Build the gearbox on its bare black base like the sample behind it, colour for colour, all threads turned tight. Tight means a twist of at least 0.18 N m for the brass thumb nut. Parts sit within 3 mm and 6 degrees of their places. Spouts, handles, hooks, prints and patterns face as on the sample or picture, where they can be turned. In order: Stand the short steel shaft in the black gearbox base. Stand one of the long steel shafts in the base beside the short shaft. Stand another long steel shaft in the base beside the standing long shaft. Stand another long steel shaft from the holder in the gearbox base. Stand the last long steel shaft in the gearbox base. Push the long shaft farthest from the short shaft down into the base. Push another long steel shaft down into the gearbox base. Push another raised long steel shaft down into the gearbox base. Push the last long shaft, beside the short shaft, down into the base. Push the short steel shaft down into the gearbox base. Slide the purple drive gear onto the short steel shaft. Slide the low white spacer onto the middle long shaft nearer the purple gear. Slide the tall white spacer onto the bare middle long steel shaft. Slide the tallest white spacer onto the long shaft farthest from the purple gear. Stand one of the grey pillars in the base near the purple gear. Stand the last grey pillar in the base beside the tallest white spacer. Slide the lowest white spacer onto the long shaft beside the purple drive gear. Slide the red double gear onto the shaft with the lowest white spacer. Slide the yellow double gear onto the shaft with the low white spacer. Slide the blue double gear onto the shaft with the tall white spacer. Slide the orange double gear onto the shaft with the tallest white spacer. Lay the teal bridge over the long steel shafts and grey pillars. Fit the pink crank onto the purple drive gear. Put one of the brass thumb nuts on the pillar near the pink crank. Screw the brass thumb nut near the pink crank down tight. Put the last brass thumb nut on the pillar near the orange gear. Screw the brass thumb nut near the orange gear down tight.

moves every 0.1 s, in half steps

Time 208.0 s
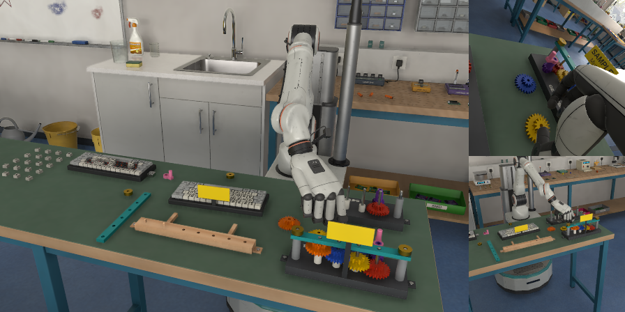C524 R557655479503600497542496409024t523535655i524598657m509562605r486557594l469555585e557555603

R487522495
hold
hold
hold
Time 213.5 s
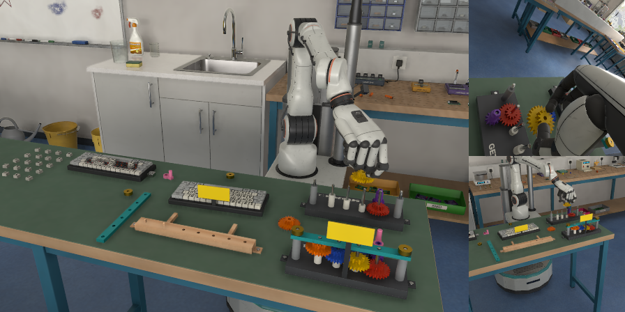C524 R588629501502600497544496410013t525541655i525588657m509564589r486561579l469559573e562552633

Rt500505498i501495498
Rt500504498i501496498m500500501r500500501l501500501
Rm500499503r500499502l501499502
R505510506500498500500r500499503
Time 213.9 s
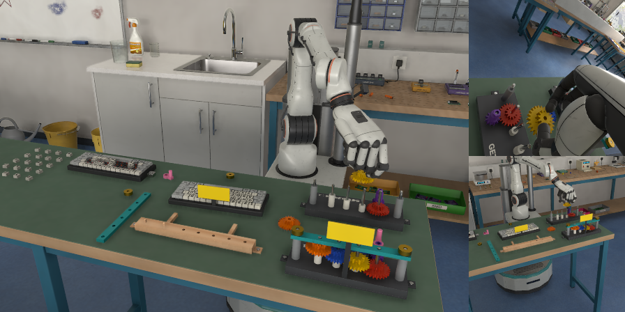C524 R588629501502600497544496411013t525541655i525588657m509563591r486560581l469558574e562552633

R514530515500496500500t500504499m500499502l501499502
R518542518500496500500
R514536515500496500500
R507522510m500500501
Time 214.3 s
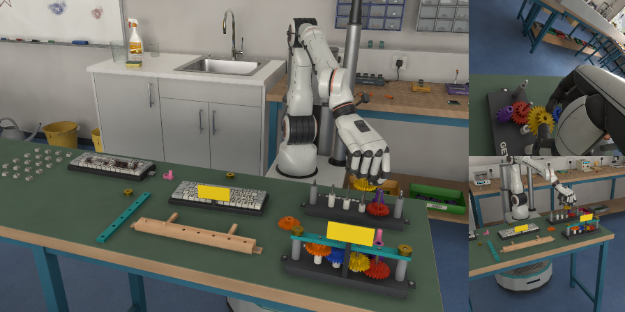C524 R591637504501600497547497412013t525541655i525588657m509563593r486560583l469558575e562552634

R502510504
hold
hold
hold
R499504503
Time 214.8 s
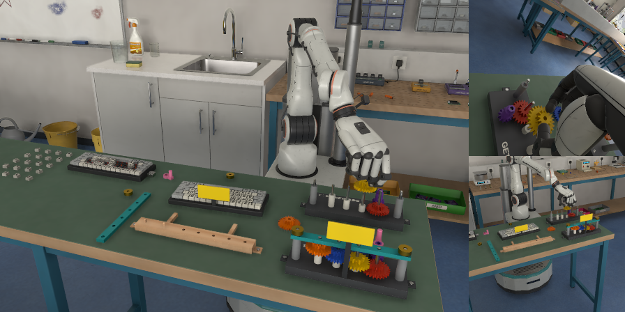C524 R591638504502600497547497412013t525541655i525588657m509563593r486560583l469558575e562552634

R499510503
R498510501
R498504501501500502500
hold
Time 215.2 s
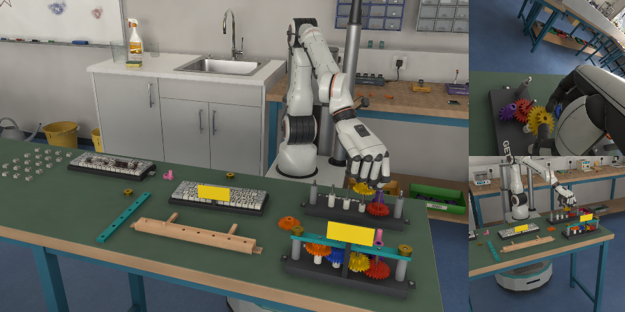C524 R591640504501600498547497412013t525541655i525588657m509563593r486560583l469558575e562552633

hold
R500518500
R500538500
R498546501t501505498
